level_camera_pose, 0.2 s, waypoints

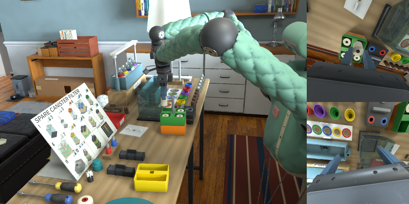R 7 470 1546, 0 100 0, 7 0 -100, 110. L 26 529 1317, 0 100 0, 15 0 99, 32. Base. Camera 717, -2 39 92, 100 5 0
R502618637500600500507500400110 L506632579500600500515500599032 B500500500

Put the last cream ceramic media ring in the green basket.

R502618636500600500507500400110 L510634582500600500516500599028
